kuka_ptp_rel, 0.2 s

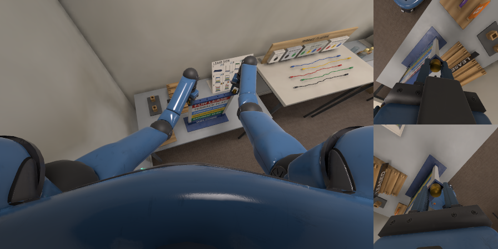R joints 13 46 51 0 -96 -165, 670 -356 349, 0 0 -100, -47 -88 0, 37. L joints -26 37 67 0 -104 165, 587 -37 350, 0 -1 -100, 66 75 -1, 30. Torso joints 835. Base. Camera 92 -2 1039, 43 -1 -90, -3 -100 0

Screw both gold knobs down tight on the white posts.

R: PTP_REL {A1 -0.01, A2 0.01, A3 -0.02, A4 -0.06, A5 -0.17, A6 -0.47}
R: GRIP(1.1)
L: GRIP(0.0)
